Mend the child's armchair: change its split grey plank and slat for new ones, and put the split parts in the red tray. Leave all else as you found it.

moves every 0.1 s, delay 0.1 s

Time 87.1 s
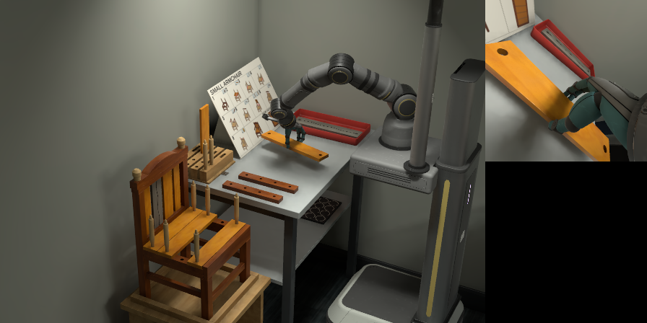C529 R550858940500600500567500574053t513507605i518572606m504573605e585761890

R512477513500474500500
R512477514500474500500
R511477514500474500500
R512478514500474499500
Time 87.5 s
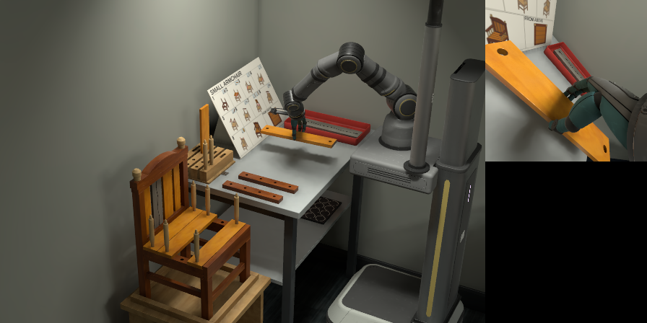C529 R554850945500600500539500592053t513507605i518572606m504573605e593751888

R512478514500474500500
R512478514500474500500
R512478514500474500500t502523496
R512479513500474500500
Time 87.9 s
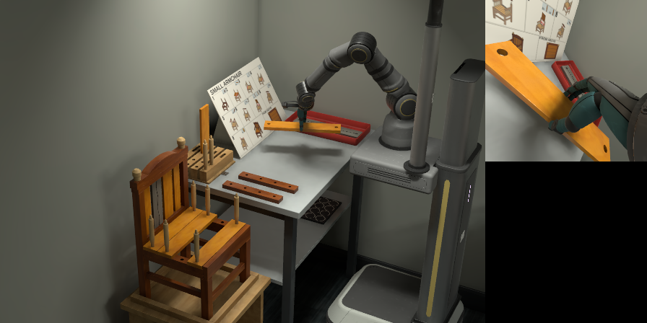C529 R558843950500600500508500600053t513507605i518572606m504573605e602742889

R511480512500474500500
R511480512500474500500
R511481512500474500500
R510483511500476500500
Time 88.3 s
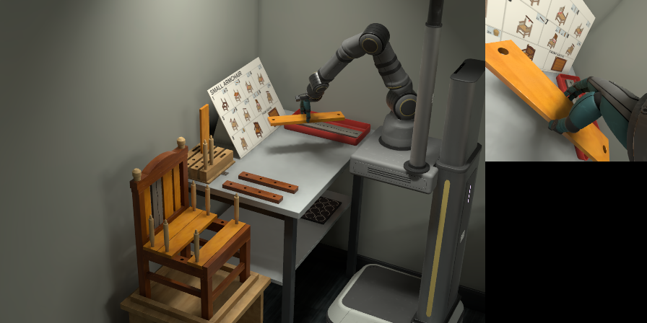C529 R562836954500600500475500597053t513508604i518573606m504573605e612735892

R509486509500479500500
R506491506500486500500
hold
hold
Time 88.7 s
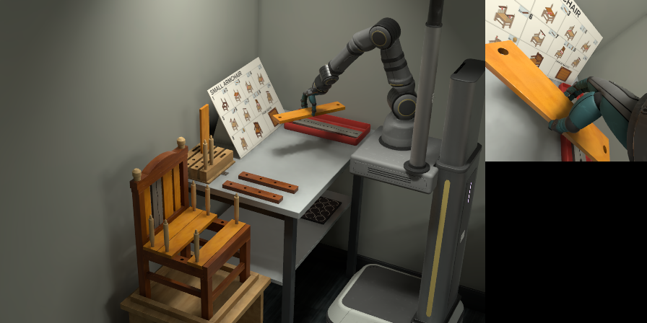C529 R565831957500600500453500588053t513508604i518573606m504573605e621731896

hold
hold
hold
B500504500
B500510500
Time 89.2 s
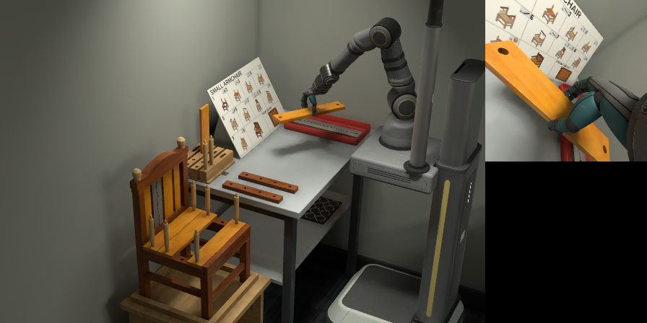C529 R565831957500600500453500588053t513508604i518573606m504573605e622731896

B500519500
R499499499 B500527500
B500534500
B500541500
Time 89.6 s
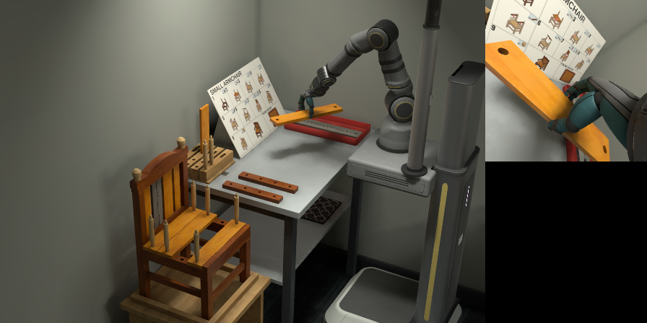C529 R561831950500600500453500588053t513508604i518573606m504573605e619731890

B501548501
B501555501
B501560501
B500565500
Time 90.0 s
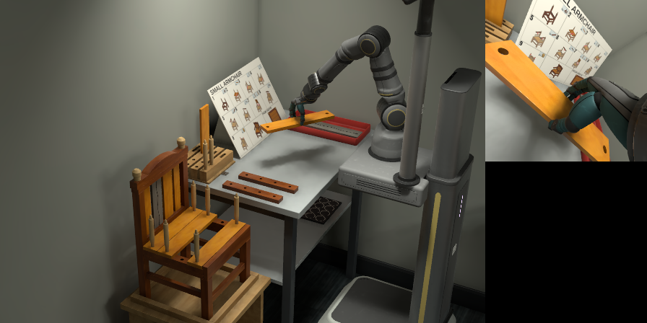C529 R551831932500600500453500588053t513508604i518573606m504573605e609731874

B500569500
B500573500
B501576501
B501577501
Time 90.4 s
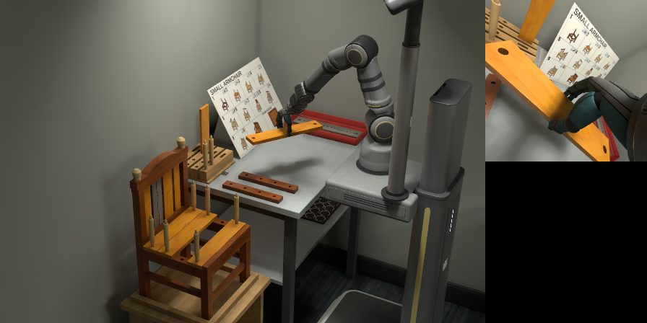C529 R537831908500600500453500588053t513508604i518573606m504573605e596731850

B501578500
B500578500
B500577500
B500575501
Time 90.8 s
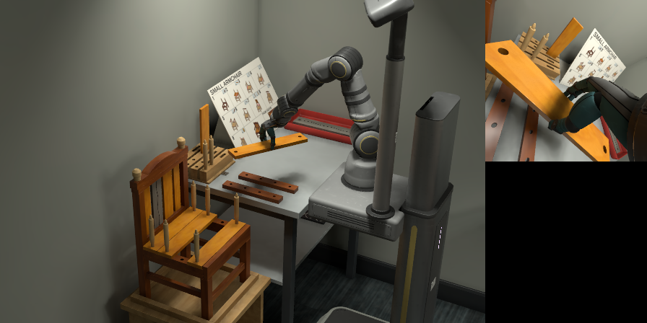C529 R521831880500600500453500588053t513508604i518573606m504573605e580731823

B501572501
B501569501
B501565500
B500560500
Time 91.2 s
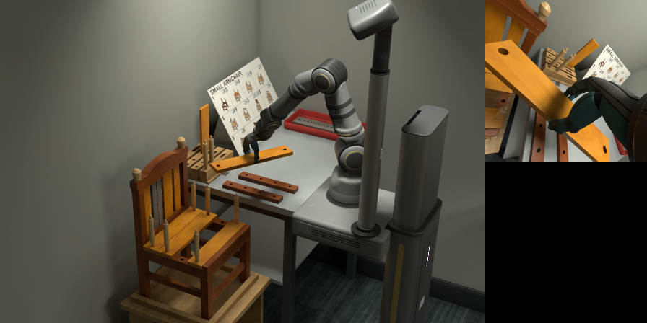C529 R506831855500600500453500588053t513508604i518573606m504573605e565731798

B500554500
B500547500
B501541500
B501534500
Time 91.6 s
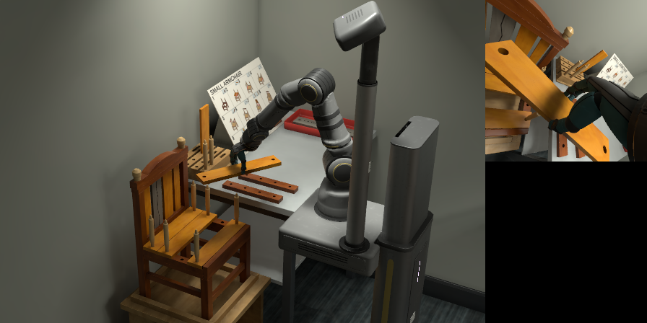C529 R496831837500600500453500588053t513508604i518573606m504573605e554731778

B500526500
B500518500
B500510500
B504506500
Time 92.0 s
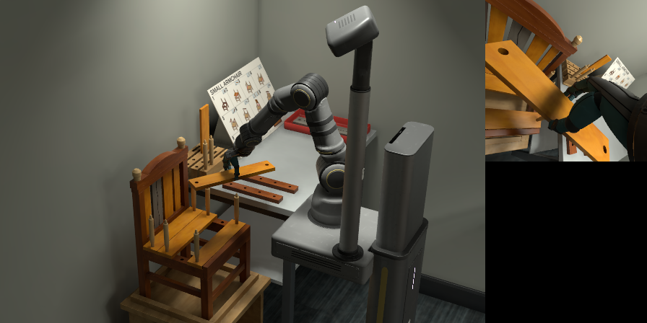C529 R491831828500600500453500588053t513508604i518573606m504573605e549731769

B513509500
B527517500
B538525500
B544530500
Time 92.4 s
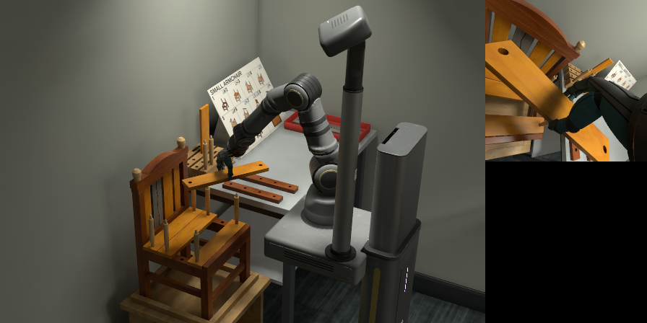C529 R483831828499600500453500588053t513508604i518573606m504573605e542731767

B542529500
B535523500
B522514500
hold
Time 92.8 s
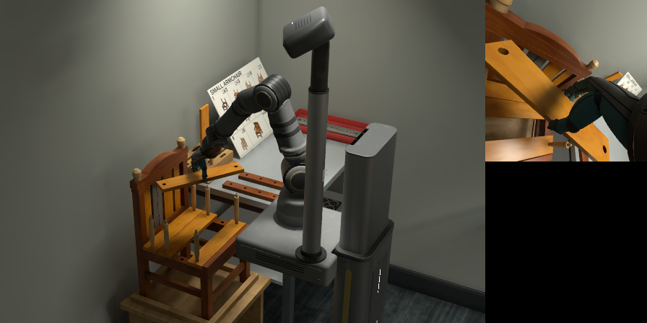C529 R463831826500600500453500588053t513508604i518573606m504573605e523731766

hold
hold
hold
hold
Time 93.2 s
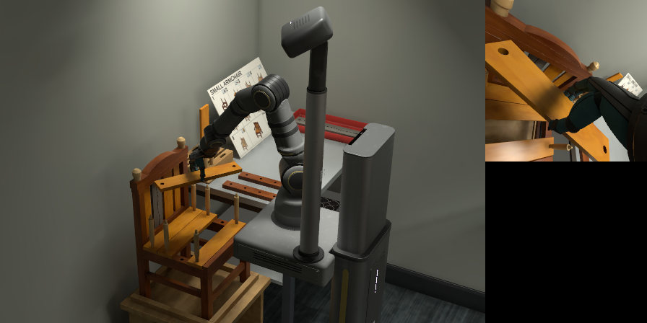C529 R463831826500600500453500588053t513508604i518573606m504573605e520731766

R501502499500493500500
R502505498500485500500
R503509496500478500500
R504512495500475500500
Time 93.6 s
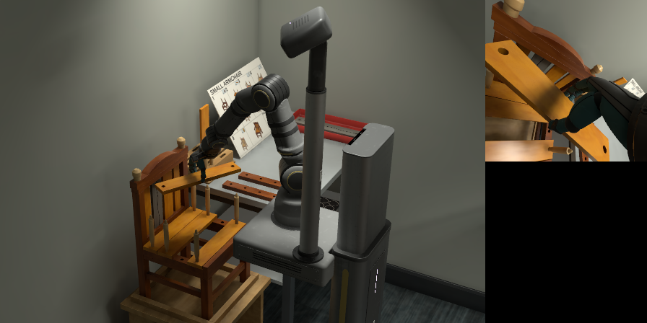C529 R463832825500600500443500582053t513508604i518573606m504573605e521731766

R505517493500474500500
R505522493499474499500t501523497i498485499e495504518
R504528493499476499500e485509518
R503533496499480498500
